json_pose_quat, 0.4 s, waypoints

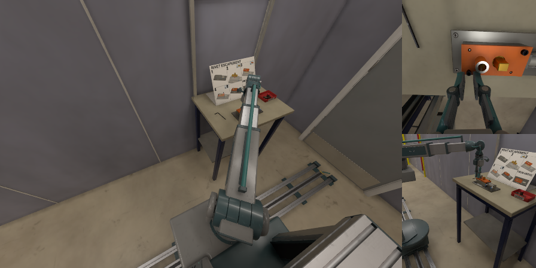R 565 -457 921, 0 0 -100, 8 -100 0, 15. Base. Camera 24 137 1558, 58 -27 -77, -43 -90 0
{"arm": {"position": [0.565, -0.457, 0.921], "rotation": [0.001, -0.999, -0.041, 0.002], "gripper": 0.015}, "base": [0.000, 0.000, 0.000]}

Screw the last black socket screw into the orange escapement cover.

{"arm": {"position": [0.566, -0.458, 0.914], "rotation": [0.000, -0.993, -0.115, 0.002], "gripper": 0.007}}
